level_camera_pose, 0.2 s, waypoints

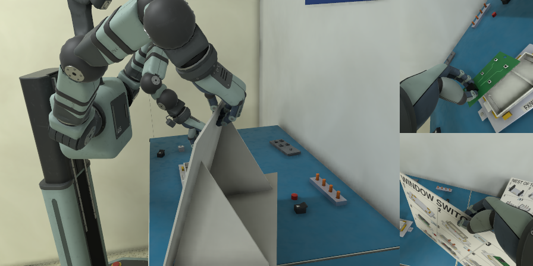R 27 172 565, -15 82 56, 96 25 -10, 0, tips 13 33 104, 18 43 105, 3 42 105, -10 41 103. L -24 434 1026, 0 100 1, -99 0 -14, 13, tips 13 -23 104, 20 -49 106, 6 -49 105, -8 -36 47. Base. Camera 517, -2 35 94, 100 6 0
R507543391485582556596525490000t500500500i500500500m500500500r500500500 L494609506500600501401500486013t500500500i500500500m500500500r500500500 B500500500

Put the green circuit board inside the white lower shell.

R507543391485582556596525490001t503528485i498481490m501494497r501497498 L488611500499600500401499486000t502485495i498508497m499506497
